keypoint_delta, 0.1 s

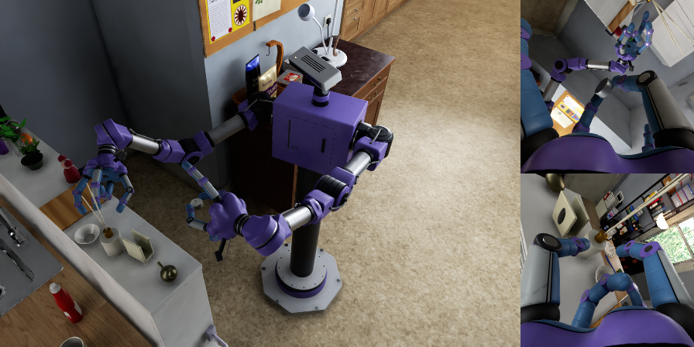R -508 944 785, 6 37 -93, -100 -1 -7, 90, tips 0 -54 179, 35 0 179, 0 55 179, 26 0 113. L -194 876 747, -75 24 62, -64 -1 -77, 32, tips 0 26 178, 140 0 161, -1 -26 179, -140 0 161. Camera 1055, -1 71 70, 100 1 0

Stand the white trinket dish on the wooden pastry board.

R466506494509519517520519502t500500499i500500500m500500500r500500500 L506500500512502515494502491t500493498i500500500m500511496r500500500
